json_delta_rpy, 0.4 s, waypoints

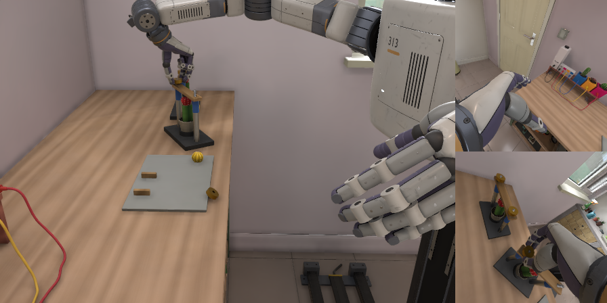R 483 -589 172, 0 0 -100, -88 -47 0, 24, tips 15 26 125, 24 65 126, 6 65 125, -10 42 59, -21 41 54. L 432 367 326, 53 -58 -62, -73 -68 1, 96, tips 15 12 123, 21 -106 124, 4 -106 125, -13 -107 122, -28 -104 102. Base. Camera 650 684 513, -22 -88 -42, -97 25 0

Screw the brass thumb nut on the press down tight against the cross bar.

{"right": {"position": {"x": 0.4, "y": -0.1, "z": 0.7}, "rotation": {"roll": -0.2, "pitch": -0.1, "yaw": -21.0}, "grip": 0.10, "thumb": {"thumb_x": 0.0, "thumb_y": 5.5, "thumb_z": -1.1}, "index": {"index_x": -0.9, "index_y": -3.0, "index_z": -0.8}, "middle": {"middle_x": 0.0, "middle_y": 0.0, "middle_z": -1.0}, "ring": {"ring_x": 0.4, "ring_y": -0.9, "ring_z": 1.6}, "little": {"little_x": -0.2, "little_y": -1.3, "little_z": 1.5}}, "left": {"position": {"x": -0.3, "y": 0.4, "z": -0.1}, "rotation": {"roll": -0.1, "pitch": 0.0, "yaw": 0.0}}}
